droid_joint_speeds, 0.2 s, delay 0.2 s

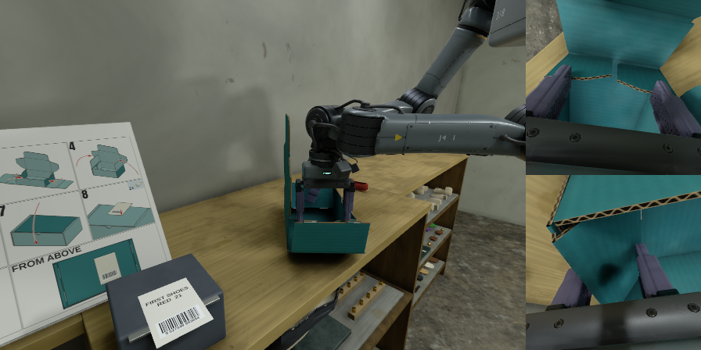R joints 23 11 -47 78 -31 -65 63, 511 -28 59, 35 7 -93, -23 97 -1, 51. L joints 6 -6 5 91 -41 -99 -40, 452 190 93, -1 0 -100, 97 24 -1, 94. Torso joints 718. Base. Camera 416 757 349, 29 -92 -28, -95 -30 -1

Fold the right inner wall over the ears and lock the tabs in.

[-0.01, 0.05, 0.02, -0.01, 0.02, 0.07, -0.02, 0.65, -0.02, -0.01, 0.02, 0.03, -0.01, 0.01, -0.02, 0.00, -0.002, 0.000, 0.000, 0.00]
